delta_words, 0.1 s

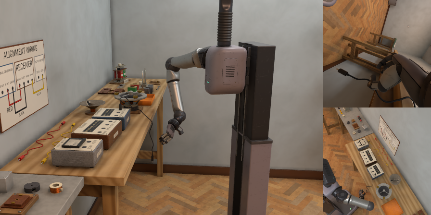R -8 687 1795, -78 61 -17, 19 -3 -98, 13, tips 14 21 91, 14 57 92, 6 36 62, -9 34 55. Base. Camera 1418, 0 26 96, 100 0 0

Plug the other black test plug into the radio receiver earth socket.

R left 1 down 24 near 1 tipaway 2 cw 1 close 1t500500500i500500500m500500500r500500500 B500500500
